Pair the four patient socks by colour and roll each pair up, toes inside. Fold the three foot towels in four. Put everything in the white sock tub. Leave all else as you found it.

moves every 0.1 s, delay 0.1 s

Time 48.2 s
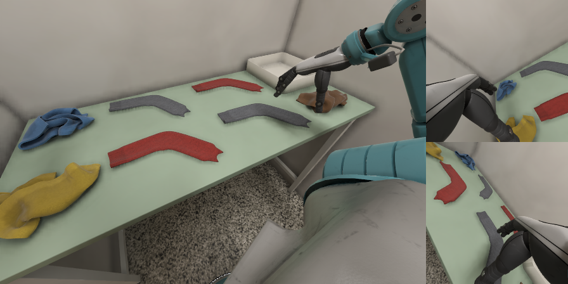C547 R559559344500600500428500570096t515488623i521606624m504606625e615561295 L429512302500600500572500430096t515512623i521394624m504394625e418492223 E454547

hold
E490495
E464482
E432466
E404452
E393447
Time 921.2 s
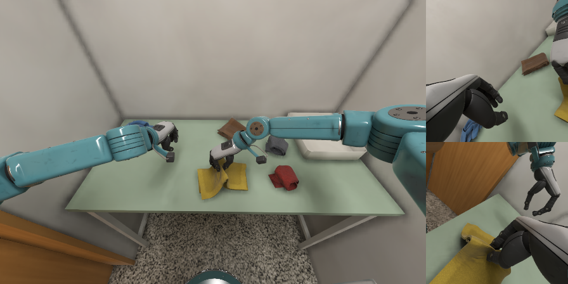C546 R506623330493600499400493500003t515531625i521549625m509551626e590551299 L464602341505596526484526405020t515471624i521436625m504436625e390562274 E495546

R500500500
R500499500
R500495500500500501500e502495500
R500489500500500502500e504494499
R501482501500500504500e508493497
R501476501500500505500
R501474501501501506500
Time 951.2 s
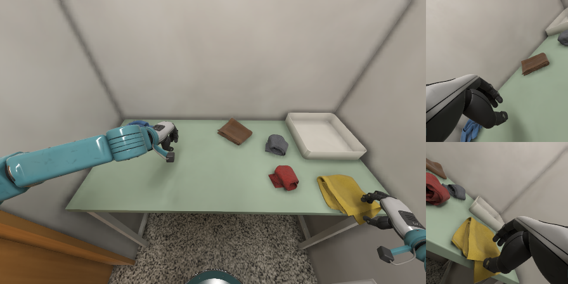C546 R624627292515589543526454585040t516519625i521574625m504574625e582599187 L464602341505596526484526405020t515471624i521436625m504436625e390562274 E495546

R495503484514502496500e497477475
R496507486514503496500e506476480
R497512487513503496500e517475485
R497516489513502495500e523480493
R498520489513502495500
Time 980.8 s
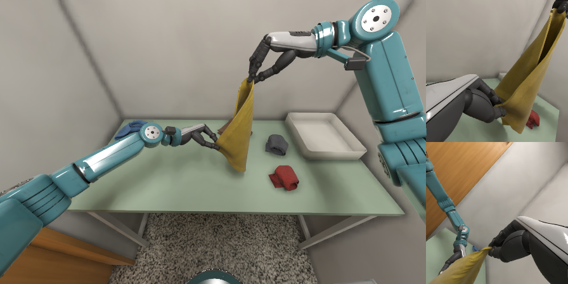C546 R526542342447584508418446520000t516541624i522552626m506542622e600562291 L503601339582547467462503408000t515463625i521451625m506451625e407577278 E495546

R505507495495512498500e517498488 L483488496506497509500
R505507494495511499500 L484488496506497509500e479473499
R505508494495511499500 L485489496505496509500
R505509495495511499500 L486488496505496509500
R506509495494511500500 L487488495505496509500
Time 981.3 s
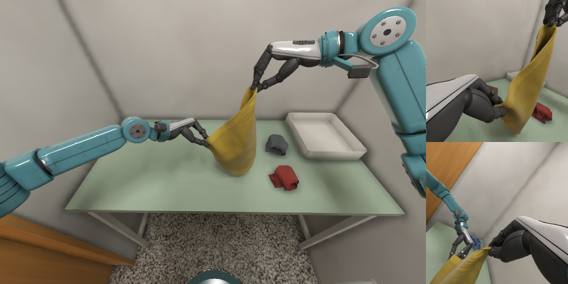C546 R528546339452587511423452541000t516541624i522552626m506542622e608562285 L494595338575563478467507406000t515463625i521451625m506451625e396564277 E495546

R507510495494512500500 L488488495505496510500
R507511494494512500500 L489488495505496510500
R507511494493511500500 L489488494505496510500
R507512495493511500500 L489487494505495509500
R507513495493511500500 L490487494505495509500
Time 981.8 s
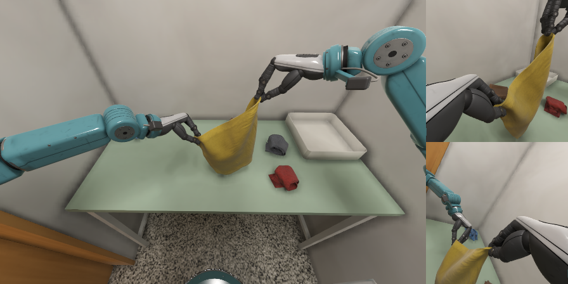C546 R532552336454588511434458562000t516541624i522552626m506542622e614562278 L487589336564576490473511404000t515463625i521451625m506451625e390556275 E495546

R506513495493511501500 L491488495505495510500
R506513495493511501500 L492488495505495510500
R505513495493510500500 L493488495504495510500
R504513495493510500500 L494489494503495510500
R503512495493510501500 L495490494503496510500
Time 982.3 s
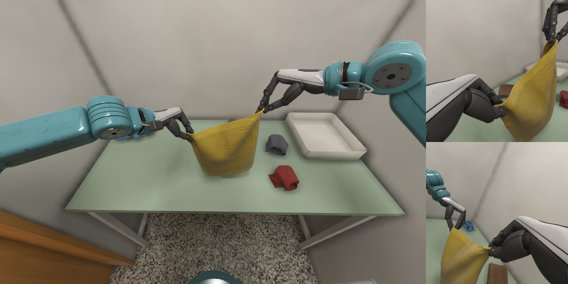C546 R535559334455589509448466579000t516541624i522552626m506542622e619562273 L482583333550587503480515403000t515463625i521451625m506451625e388551274 E495546

R503513495493510502500 L495491495503496510500
R503513495494511502500 L496491495502496510500
R503513495494511503500 L497491494502496510500e506485507
R502513495495511504500 L497491495502496510500
R502514495495510505500 L497491495502496510500
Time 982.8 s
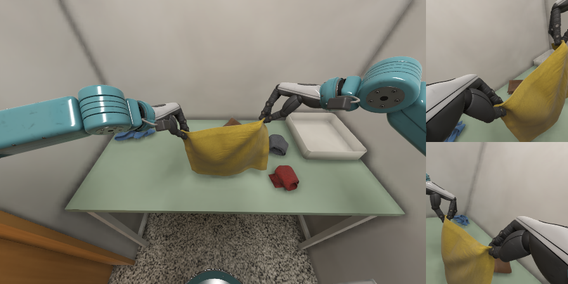C546 R537565331454588507466475590000t516543624i522552626m506541622e622562268 L479579331533594511484517403000t515463625i521451625m506451625e390545277 E495546

R502514495495510505500 L497492495502496510500
R501513495495510505500 L498493495501496509500
R501511496496509505500 L499494496501496508500
R501509497497507504500 L500495497501497506500
R501506497498505502500 L500497498500498504500
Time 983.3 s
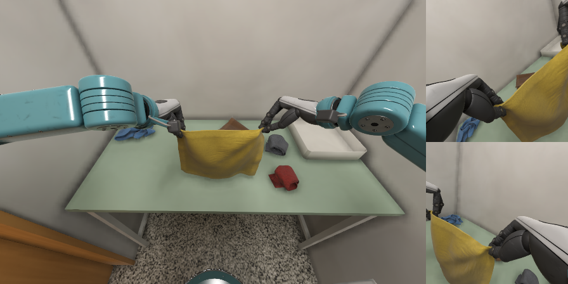C546 R537572329447584508485481597000t517543624i522552626m506541622e624564263 L477575328516597516489518402000t515463625i521451625m506451625e394539281 E495546

R500503499 L500498499500499503500
R500501500499501501500
hold
R500500500500500500500
hold
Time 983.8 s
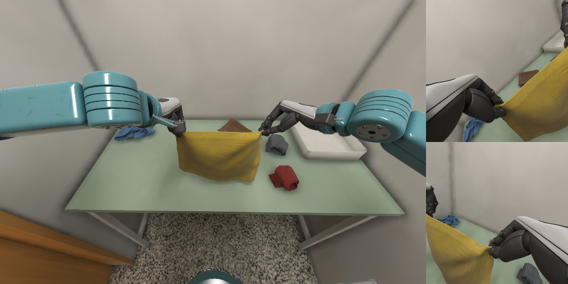C546 R537574328445583509490483598000t517543624i522552626m506541622e624565262 L476574328511598517490518402000t515463625i521451625m506451625e396537282 E495546

hold
hold
hold
hold
hold
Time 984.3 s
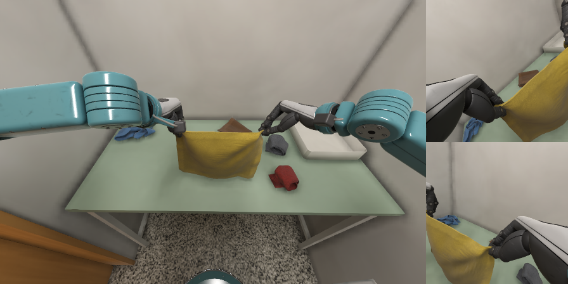C546 R537574328446583509490483598000t517543624i522552626m506541622e624565262 L476574328511598517490518402000t515463625i521451625m506451625e396537282 E495546

hold
hold
hold
hold
hold
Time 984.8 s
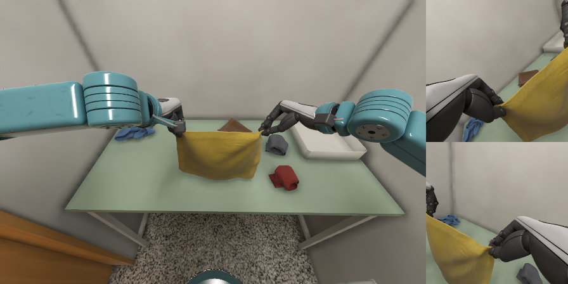C546 R537574328446583509490482598000t517543624i522552626m506541622e624565262 L476574328511598517490518402000t515463625i521451625m506451625e396537282 E495546

hold
hold
hold
hold
hold
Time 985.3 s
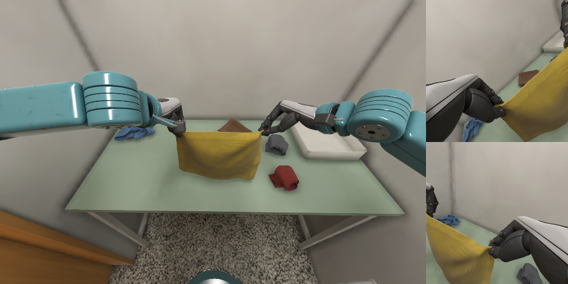C546 R537574328446583509490482598000t517543624i522552626m506541622e624565262 L476574328511598517490518402000t515463625i521451625m506451625e396537282 E495546

hold
hold
hold
hold
hold
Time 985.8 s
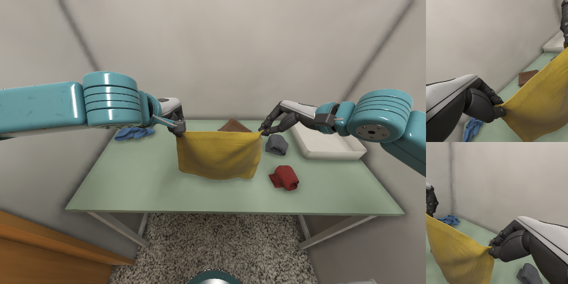C546 R537574328446583509490483598000t517543624i522552626m506541622e624565262 L476574328511598517490518402000t515463625i521451625m506451625e396537282 E495546

hold
hold
hold
hold
R501502498499501500500 L499503498499500499500
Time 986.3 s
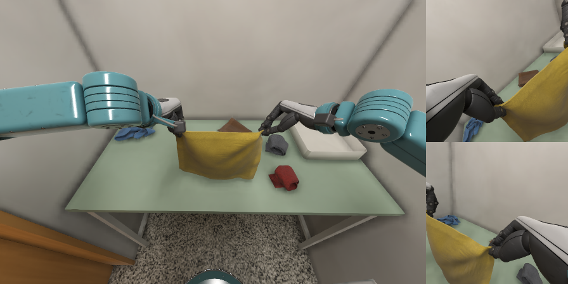C546 R537574328446583509490483598000t517543624i522552626m506541622e624565262 L476574328511598517490518402000t515463625i521451625m506451625e396537282 E495546

R503505496497501500500 L499507496497500499500
R505508495495501499500 L498511495495500500500
R506511495494502499500 L497514495493500501500
R505514496493502499500 L497517497492500501500
R504515497492502499500 L497518499492500500500
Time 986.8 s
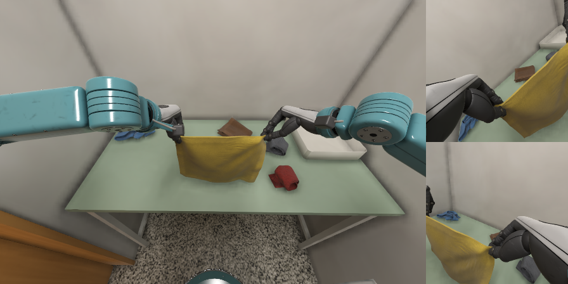C546 R539578326447584504492490599000t517543624i522552626m506541622e625564261 L475579326511599509490510401000t515463625i521451625m506451625e395539282 E495546

R503515501492501499500 L499518502493500500500e501504501
R501515505493500499500 L499517505493500500500
R500515511494500499500 L500516510494500501500
R500516514494500499500 L500515514494500501500
R500516516495500500500 L500515517495500501500
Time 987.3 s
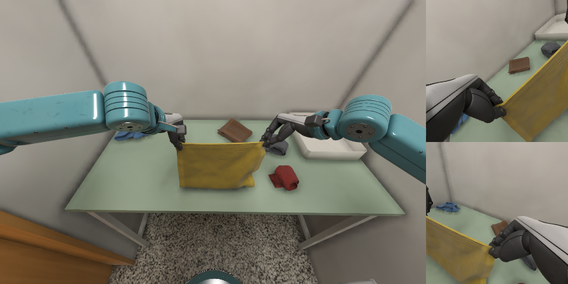C546 R540586328448585494493503600000t517543624i522553626m506541622e623567263 L475588328511599496490497401000t515463625i521451625m506451625e396542282 E495546

R500515516497500500500 L500515517497500500500
R500514516 L500514515
R501514515 L500514514
R500514514501501500500 L500514514
R501514514 L500514514501500500500
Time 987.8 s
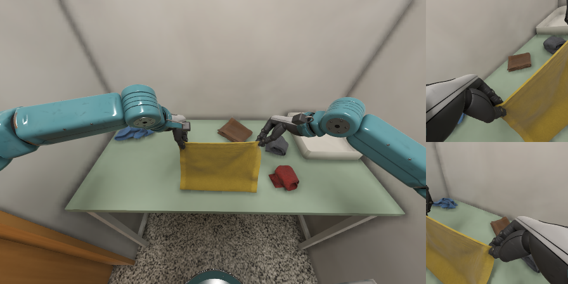C546 R540594336448585490493507599000t517543624i522553626m506541622e619571267 L475596336510599492490493401000t515463625i521451625m506451625e400546285 E495546

R500514514501500500500 L500514515502500500500
R500514514502500500500 L500514515502500500500
R500514514502500500500 L500514514502500500500
R501514515502500500500 L500513513502500500500
R500514514503500500500 L500513514503500500500e504505501
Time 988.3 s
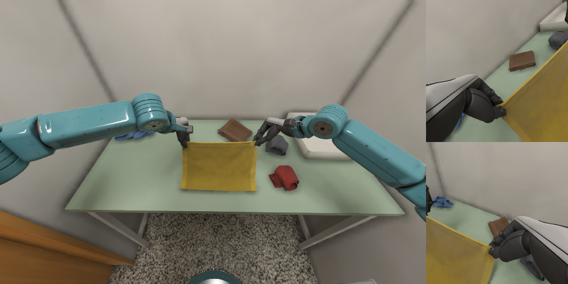C546 R540601344448585492493504600000t517543624i522553626m506541622e615575269 L475603344510599494489496401000t515463625i521451625m506451625e403550286 E495546

R500514514504500500500 L500514514504500499500e504505501
R500514514505501500500 L500514513505500499500
R500514513506501501500 L500514513506500499500
R501513512506500501500 L500513512506500499500
R501512511506500500500 L500512511506500500500
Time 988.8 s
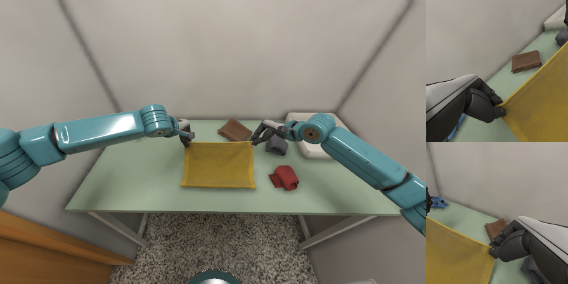C546 R540609351447585500493496600000t517543624i522552626m506541622e612579269 L475610351512599502489504401000t515463625i521451625m506451625e405554286 E495546

R500509508505500500500 L500509508505500500500
R500506505504500500500 L499507505504500499500
R500503503 L500503503
hold
L500500500
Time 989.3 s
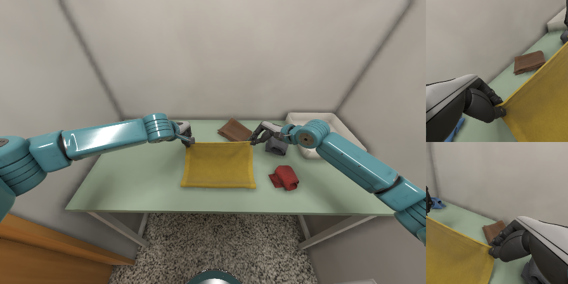C546 R540612355447585505493490599000t517543624i522552626m506541622e610582269 L475614355512599509489510401000t515463625i521451625m506451625e406558286 E495546

hold
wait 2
R500497498 L500497498
R500493495 L500493496
R501489492499500501500 L499489493499499501500
R501486489498501501500 L499486489498499501500
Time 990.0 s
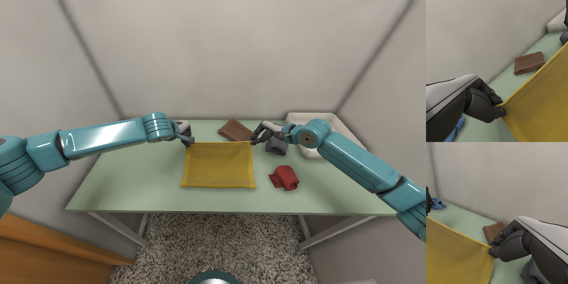C546 R540610353447585505493490599000t517543624i522552626m506541622e611581268 L475612353512599509489510401000t515463625i521451625m506451625e405557285 E495546

R500484487 L500483487498500501500
R500483486498500500500 L500482486498500501500
R500482485497500500500 L500482485497500501500
R500482485497500500500 L499482485497500500500e494487499
R500483484497500500500 L500483484497500500500e494486499
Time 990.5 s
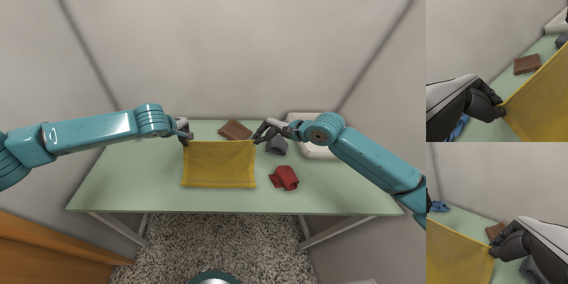C546 R540602346447585502494493600000t517543624i522552626m506541622e615578267 L475603346511599505490506401000t515463625i521451625m506451625e402553285 E495546

R500483484497500501500 L500484484497500501500
R501483484496500500500 L500483484496500501500
R500483483496500500500 L500483484496500500500
R500483483496500500500e508486499 L500484483496500500500
R500484483496500500500 L500484482496500500500
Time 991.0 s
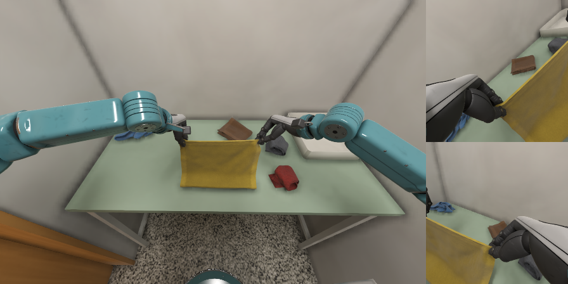C546 R540593337446584497494499600000t517543624i522553626m506541622e619573265 L475594337510599499490500401000t515463625i521451625m506451625e400547284 E495546

R500485483496500500500 L501485482495500501500
R500486482496499500500 L500486482495500501500
R500487481495499500500 L500487482496500500500
R500488480495500499500 L500488481496500500500
R500488480496500499500 L501489480496500501500
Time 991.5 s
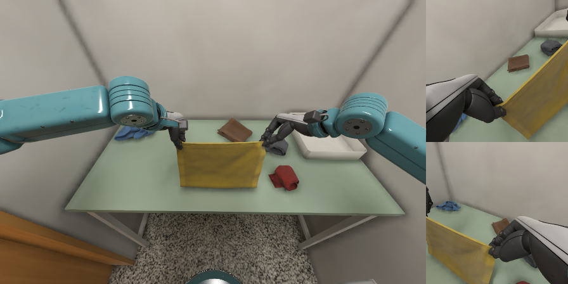C546 R540585327447584490493507600000t517543624i522553626m506541622e622567264 L475587327510599492490493401000t515463625i521451625m506451625e398542283 E495546

R500489480496500500500 L501490480495500501500
R500491481496500500500 L500491481495500500500
R500492482496500500500 L500491482496500500500e498491498
R500494486497500500500 L500494486497500500500
R500496490497500500500 L500496490
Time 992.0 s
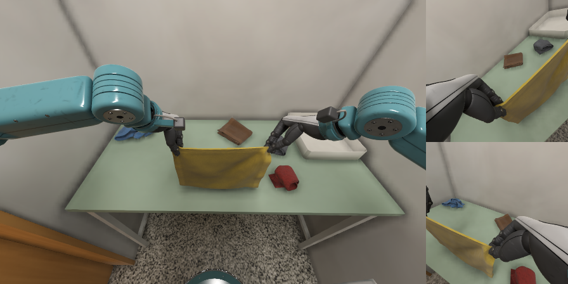C546 R540580317447584485494513599000t517544624i522553626m506541622e625563262 L475582317509598485490486402000t515463625i521451625m506451625e397539283 E495546

hold
L500499499499500501500
L500500500
hold
hold
